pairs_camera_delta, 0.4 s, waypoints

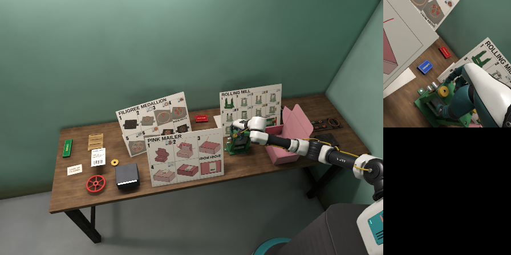R 256 42 1445, -3 63 78, -53 -67 52, 35, tips 14 12 124, 17 81 126, 7 43 67, -10 41 58, -22 39 53. Base. Camera 1319, 3 -63 -77

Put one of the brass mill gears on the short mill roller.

position x=-20 y=+23 z=-64 rotation rx=-1.3 ry=-5.0 rz=-1.9 grip=+2 thumb thumb_x=+1 thumb_y=-2 thumb_z=+0 index index_x=-1 index_y=+2 index_z=+0 middle middle_x=-1 middle_y=+0 middle_z=+7 ring ring_x=+0 ring_y=+0 ring_z=+5 little little_x=+0 little_y=+0 little_z=+5 | base forward=+1 left=+0 turn_left=+0.0
